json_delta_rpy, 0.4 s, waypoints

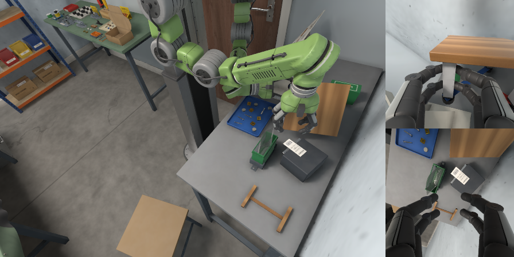R 499 -152 261, 0 0 -100, 89 46 0, 43, tips 18 -29 146, 18 29 146, -18 29 146, -18 -29 146. L 406 100 184, 77 62 -11, 35 -57 -74, 14, tips 18 15 144, 18 -16 146, -18 -17 146, -18 14 143. Base. Camera 601 -597 817, -51 36 -78, 74 65 -18

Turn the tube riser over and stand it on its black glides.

{"right": {"position": {"x": -0.2, "y": -0.2, "z": -0.1}, "index": {"index_x": 0.0, "index_y": 0.3, "index_z": 0.0}, "middle": {"middle_x": 0.0, "middle_y": -0.6, "middle_z": 0.0}, "ring": {"ring_x": 0.0, "ring_y": 0.1, "ring_z": 0.0}}, "left": {"position": {"x": -10.4, "y": 16.8, "z": -39.4}, "rotation": {"roll": -22.7, "pitch": -13.6, "yaw": 2.7}, "grip": 0.00, "thumb": {"thumb_x": 0.3, "thumb_y": -37.8, "thumb_z": -25.7}, "index": {"index_x": 0.0, "index_y": 51.8, "index_z": -47.0}, "middle": {"middle_x": 0.0, "middle_y": 52.5, "middle_z": -45.9}, "ring": {"ring_x": 0.0, "ring_y": -48.5, "ring_z": -38.8}}}
